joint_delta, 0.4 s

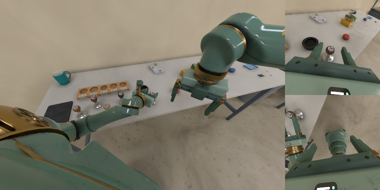R joints 117 14 -95 102 -105 104 -126, 412 -5 244, 0 0 -100, 0 -100 0, 110. L joints 16 32 -33 132 9 -80 -110, 509 189 120, 92 -3 -39, -3 -100 -1, 60. Torso joints 308. Camera 146 39 523, 58 34 -74, 50 -87 0

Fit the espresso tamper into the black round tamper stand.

L487483506508532447508500
